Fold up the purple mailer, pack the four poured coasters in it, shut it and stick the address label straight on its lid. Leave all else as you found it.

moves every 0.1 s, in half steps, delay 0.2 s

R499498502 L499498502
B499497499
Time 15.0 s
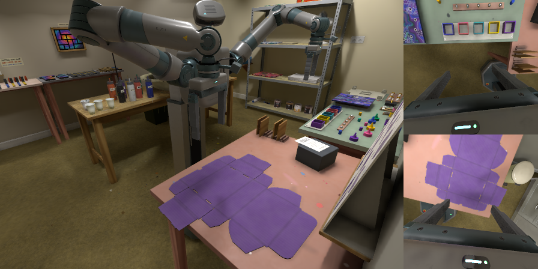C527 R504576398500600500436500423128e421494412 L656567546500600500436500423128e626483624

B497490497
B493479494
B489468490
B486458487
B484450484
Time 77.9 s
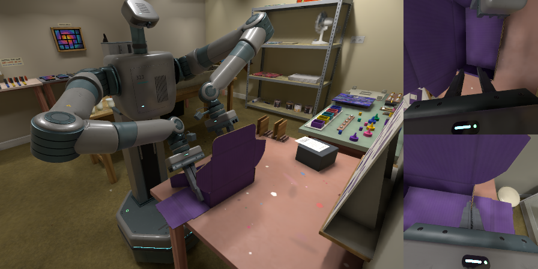C527 R497630376538577449420501440002e414554353 L529610412534587466439549562040e558499479

L456506558509502506500
L468514543508500505500
L479524527
L492536510
L498544501
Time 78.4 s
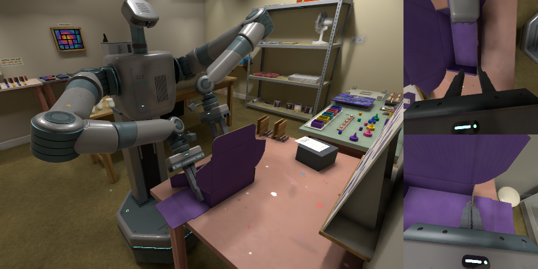C527 R497630376538577449420501440002e414554353 L520610423529591469438542567040e558499479

L508540490
L515528479
L520514471e502508496
L520506471
L515502479
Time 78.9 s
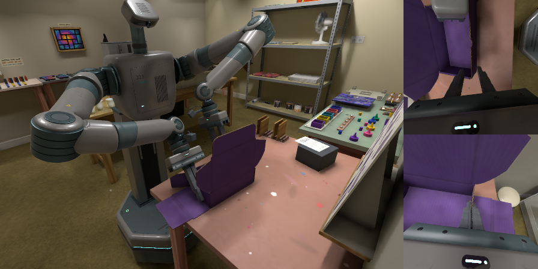C527 R497630376538577449420500440002e414554353 L521617422528591470438541567040e559505476

hold
hold
hold
L504502495500500500487
L506502494
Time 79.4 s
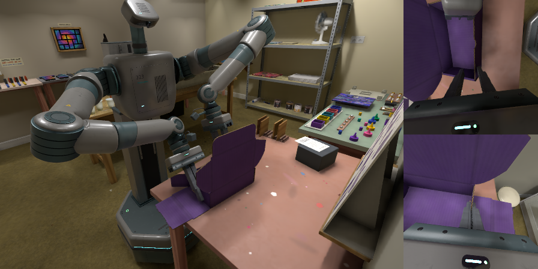C527 R497630376538577449420501440002e414554353 L523618419528591470438541567040e559504476

hold
L505498492
L499490498
L494478506
L494462506
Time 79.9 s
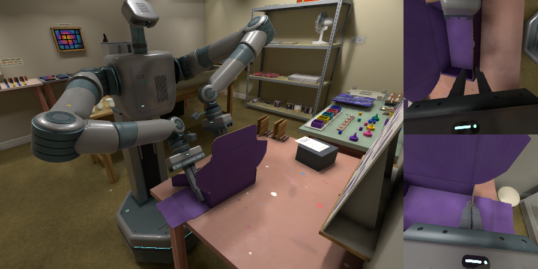C527 R497630376538577449419501441002e414554353 L523618419528592471438540567028e560504477

L498454504
L505460492499500498500
L513472480497498495500
L527488460493492493500
L537500442491488489500e482506471
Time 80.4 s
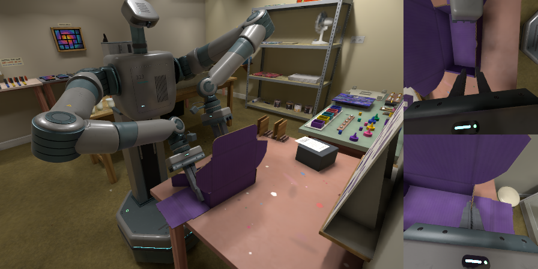C527 R497630376538577449419501441002e415554353 L523610419529591470438541567027e558499480

L542508439490486487500
L537516446492486486500
L528528466492484486500
L521540485493484488500
L519542500495486492500
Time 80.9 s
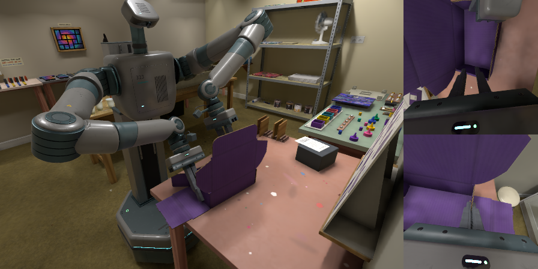C527 R497630376538577449419501441002e415554353 L531612408539586468436551558027e555501473

L519540507497492495500
L514536508498496497500
L510538505499498498500
L507538503498498501500
L506542506500496504500
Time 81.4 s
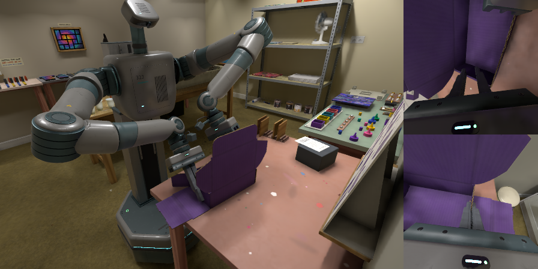C527 R497630376538577449419501441003e415554353 L533618408545583467435556552028e555508468

L506540506
hold
hold
hold
hold
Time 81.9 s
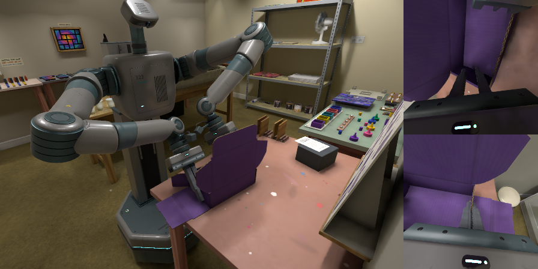C527 R497630376538577449420501441003e414554353 L533622408545583466435556551028e555511467

hold
L506500499503498501500
L503490493501498502500
L502474492497496507500
L503460493493488511500
